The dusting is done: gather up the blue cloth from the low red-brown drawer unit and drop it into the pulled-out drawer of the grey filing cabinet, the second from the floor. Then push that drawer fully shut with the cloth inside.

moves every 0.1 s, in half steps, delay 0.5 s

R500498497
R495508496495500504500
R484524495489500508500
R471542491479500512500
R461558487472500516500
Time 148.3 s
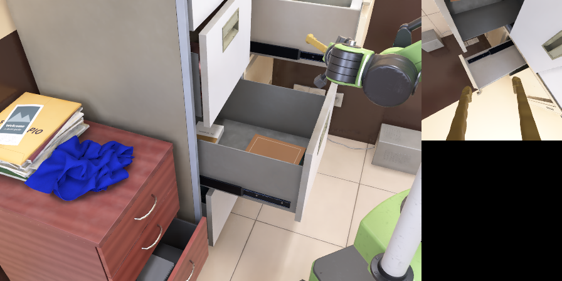C541 R574642509509532594406471519096e661540384

R454566484467500519500
R449568480465500520500
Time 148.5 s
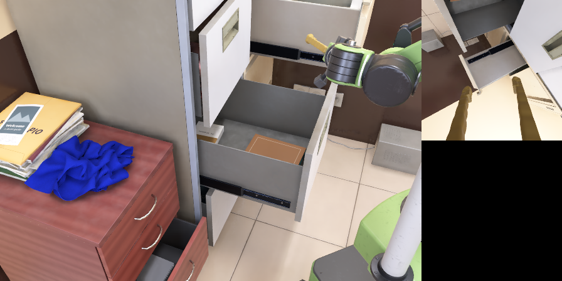C541 R574643509509533594406471519096e661540384

R448566476465500520500
R446566473465502520500
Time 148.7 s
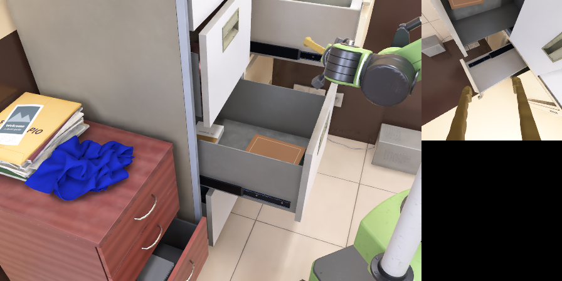C541 R572646508507538592407468520096e660540385

R443564469464504519500
R441564466464504519500
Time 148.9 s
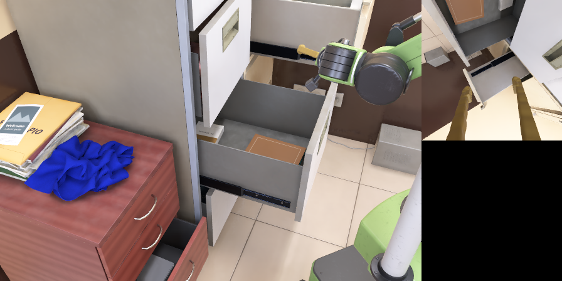C541 R566655507504550586410464525096e654538389

R440564462464504519500
R438562458465504520500
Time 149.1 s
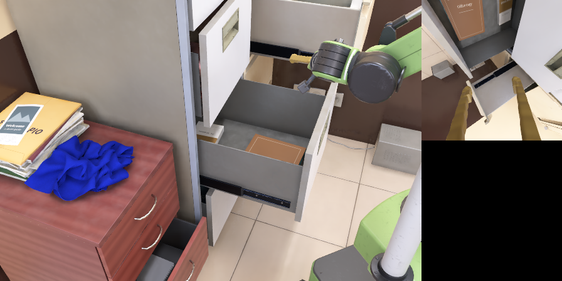C541 R561662505500561580413461530096e650537392

R436560455465506520500
R433558452464508519500
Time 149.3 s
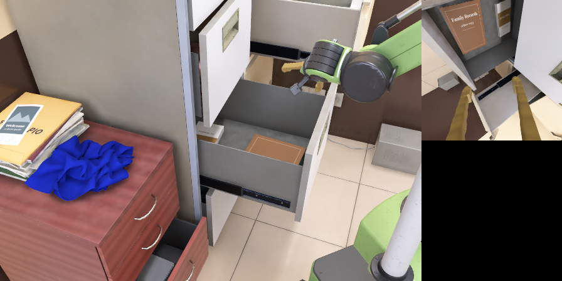C541 R556668502498567574416459535096e647537393

R428556448464510519500
R424552446466512517500
